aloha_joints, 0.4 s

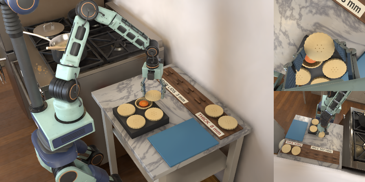R joints -31 33 -48 113 33 48 103, 472 -61 883, 1 0 -100, 65 -76 1, 88. Torso joints 308. Base. Camera -293 -1140 1941, 41 67 -62, 83 -55 -4
[-0.536, 0.574, -0.844, 1.970, 0.581, 0.841, 1.804, 0.64, 0.308, 0.000, 0.000, 0.000]

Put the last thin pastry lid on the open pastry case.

[-0.626, 0.458, -0.899, 2.152, 0.525, 0.762, 1.817, 0.64, 0.308, 0.000, 0.000, 0.000]
